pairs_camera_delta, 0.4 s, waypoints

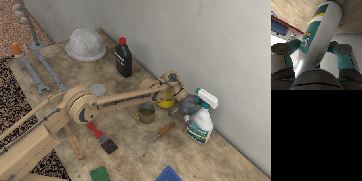R 284 122 1056, 64 77 1, 65 -55 53, 57, tips 0 -53 119, 29 17 117, -25 14 118. Camera 941, 0 -70 -72

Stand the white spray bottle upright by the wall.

position x=+10 y=-14 z=-43 rotation rx=+0.1 ry=-3.0 rz=-3.0 grip=-16 thumb thumb_x=+0 thumb_y=+21 thumb_z=-5 index index_x=-9 index_y=-7 index_z=-5 middle middle_x=+12 middle_y=-12 middle_z=-10
